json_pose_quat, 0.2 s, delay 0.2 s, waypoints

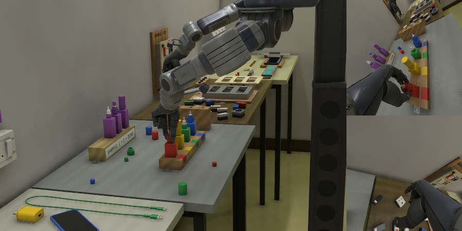R 539 -371 170, 0 0 -100, 88 -48 0, 47, tips 15 4 124, 15 89 125, 6 43 74, -10 40 66, -22 39 60. L 367 202 98, 1 -1 -100, -57 82 -1, 18, tips 15 -30 124, 24 -63 126, 6 -63 125, -10 -40 58, -21 -39 53. Base. Camera -116 1641 576, 30 -92 -26, -95 -30 -4
{"right": {"position": [0.539, -0.371, 0.170], "rotation": [0.001, -0.860, -0.511, -0.003], "gripper": 0.047, "thumb": [0.015, 0.004, 0.124], "index": [0.015, 0.089, 0.125], "middle": [0.006, 0.043, 0.074], "ring": [-0.010, 0.040, 0.066], "little": [-0.022, 0.039, 0.060]}, "left": {"position": [0.367, 0.202, 0.098], "rotation": [0.003, -0.299, 0.954, -0.007], "gripper": 0.018, "thumb": [0.015, -0.030, 0.124], "index": [0.024, -0.063, 0.126], "middle": [0.006, -0.063, 0.125], "ring": [-0.010, -0.040, 0.058], "little": [-0.021, -0.039, 0.053]}, "base": [0.000, 0.000, 0.000]}

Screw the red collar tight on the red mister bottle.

{"right": {"position": [0.539, -0.372, 0.170], "rotation": [0.001, -0.859, -0.513, -0.001], "thumb": [0.015, 0.005, 0.124], "middle": [0.006, 0.044, 0.074], "little": [-0.021, 0.039, 0.060]}, "left": {"position": [0.368, 0.201, 0.098], "rotation": [0.007, -0.014, 1.000, -0.009], "gripper": 0.005, "thumb": [0.016, -0.040, 0.121], "index": [0.023, -0.056, 0.124], "middle": [0.006, -0.059, 0.123], "ring": [-0.010, -0.042, 0.056], "little": [-0.021, -0.041, 0.051]}}
